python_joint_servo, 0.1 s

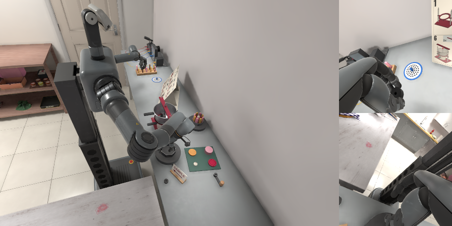R joints 25 84 -50 122 103 -91 -125, 325 -328 168, 0 0 -100, -97 25 0, 36, tips 17 21 124, 26 74 125, 6 74 125, -15 74 121. L joints -26 50 21 111 33 -63 39, 408 602 214, 0 0 -100, -79 -61 0, 19, tips 17 -28 123, 25 -62 125, 6 -64 124, -14 -58 121. Torso joints 852. Base. Camera 86 -861 1023, 30 67 -68, 94 -34 8
right.servo_j([0.445, 1.459, -0.869, 2.123, 1.805, -1.594, -2.186])
right.gripper.move(0.036)
right.move_thumb(0.017, 0.021, 0.124)
right.move_index(0.026, 0.074, 0.125)
right.move_middle(0.006, 0.074, 0.125)
right.move_ring(-0.015, 0.074, 0.121)
left.servo_j([-0.457, 0.871, 0.359, 1.933, 0.571, -1.104, 0.672])
left.gripper.move(0.019)
left.move_thumb(0.017, -0.028, 0.123)
left.move_index(0.025, -0.062, 0.125)
left.move_middle(0.006, -0.064, 0.124)
left.move_ring(-0.014, -0.058, 0.121)
torso.move(0.852)
base.move(0.000, 0.000, 0.000)

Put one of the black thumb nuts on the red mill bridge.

right.servo_j([0.380, 1.481, -0.890, 2.028, 1.764, -1.551, -2.323])
right.gripper.move(0.037)
right.move_ring(-0.015, 0.073, 0.121)
left.servo_j([-0.479, 0.889, 0.346, 2.014, 0.649, -1.084, 0.573])
left.gripper.move(0.004)
left.move_thumb(0.017, -0.040, 0.120)
left.move_index(0.024, -0.053, 0.122)
left.move_middle(0.006, -0.058, 0.122)
